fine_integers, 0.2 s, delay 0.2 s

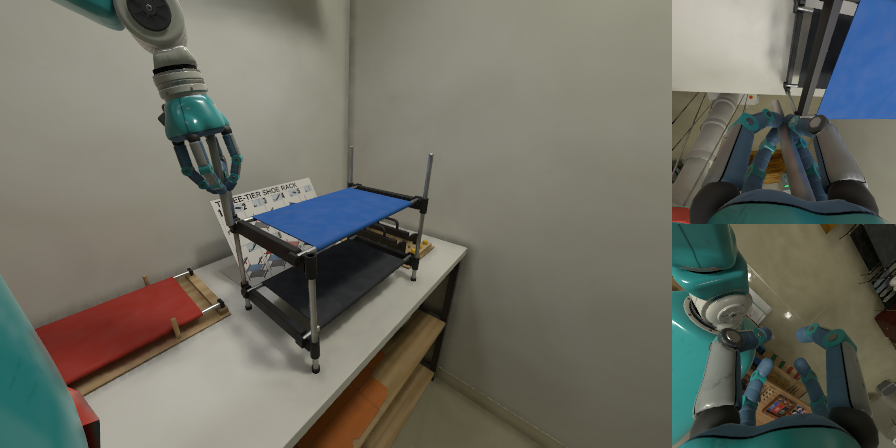R -81 -306 771, -1 -19 -98, -100 0 1, 40, tips 0 -27 123, 27 0 123, 0 27 123, -27 0 123. L 308 464 399, 16 -12 -98, 62 79 1, 6, tips 0 9 123, 12 0 122, 0 -11 123, -9 0 123. Base. Head 43 23. Camera 143 63 498, 67 63 -39, 68 -73 0
-8117,-30570,77134,21170,-21138,1951,4019,0,-2698,12325,2663,0,12273,0,2662,12273,-2664,0,12273,30803,46421,39876,9641,27832,-858,620,0,887,12298,1150,0,12229,0,-1073,12265,-877,0,12251,0,0,0,7487,4010

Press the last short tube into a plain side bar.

-8123,-30590,77130,21167,-21136,1944,4032,0,-2697,12330,2692,0,12282,0,2692,12282,-2694,0,12282,36795,39151,39931,10722,27621,236,0,100,-818,11195,-1251,100,10528,300,1526,10366,926,100,11051,-4,0,-1,7461,4014
